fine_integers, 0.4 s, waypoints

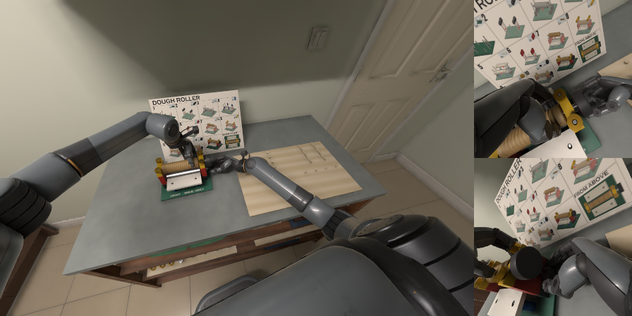R 601 -100 41, 5 97 -25, 96 -11 -27, 30, tips 17 24 124, 26 70 125, 6 70 125, -13 40 67. L 617 -27 106, -35 -14 -93, -94 12 33, 35, tips 10 -20 123, 26 -71 124, 6 -73 125, -15 -73 121. Base. Head -22 47. Camera 123 -31 619, 63 -25 -74, -37 -93 0
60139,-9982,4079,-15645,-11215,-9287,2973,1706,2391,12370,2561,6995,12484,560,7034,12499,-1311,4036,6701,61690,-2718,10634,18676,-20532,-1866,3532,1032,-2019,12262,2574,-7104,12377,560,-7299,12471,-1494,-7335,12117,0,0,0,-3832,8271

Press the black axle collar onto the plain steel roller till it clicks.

60179,-9456,4068,-15674,-11155,-9315,2061,1706,3091,12370,2461,6395,12484,560,6434,12499,-1319,4035,6713,61572,-2445,10206,18721,-20459,-2030,2083,2078,-7317,9668,2285,-4142,11247,560,-5372,11766,-1398,-6484,11926,3,1,2,-3845,8270
